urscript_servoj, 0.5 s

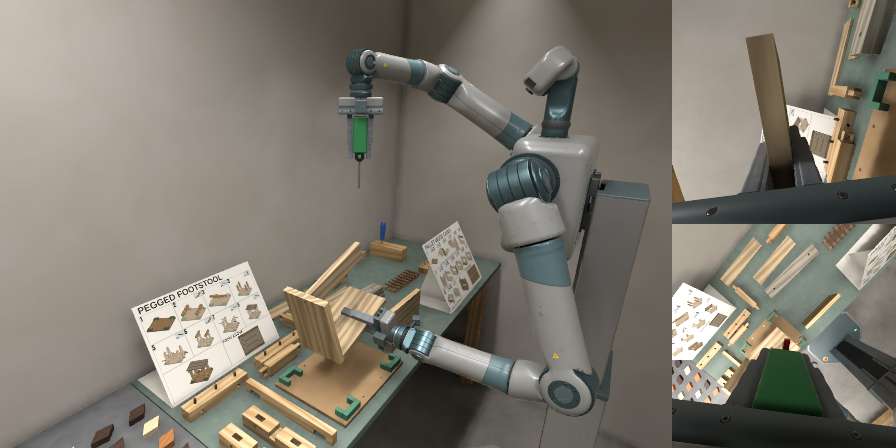R joints 125 -6 -96 67 -55 95 -52, 548 152 668, 0 -1 -100, -82 -57 1, 42. L joints -28 8 -1 114 44 6 -108, 496 280 195, 100 -1 0, 0 -31 -95, 18. Torso joints 930. Base. Camera -95 1143 823, 56 -77 -31, -80 -59 1
servoj([2.1748, -0.1107, -1.6759, 1.1682, -0.9570, 1.6625, -0.9019]) # right
rq_move(172) # right
servoj([-0.4835, 0.1460, -0.0132, 1.9838, 0.7608, 0.0983, -1.8908]) # left
rq_move(219) # left
set_torso([0.930])
set_base([0.000, 0.000, 0.0000])

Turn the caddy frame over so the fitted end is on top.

servoj([2.1761, -0.1094, -1.6750, 1.1699, -0.9564, 1.6628, -0.9009]) # right
rq_move(192) # right
servoj([-0.4848, 0.1791, 0.0193, 1.9588, 0.5574, 0.1125, -2.0613]) # left
rq_move(255) # left
set_base([0.000, 0.000, -0.0002])
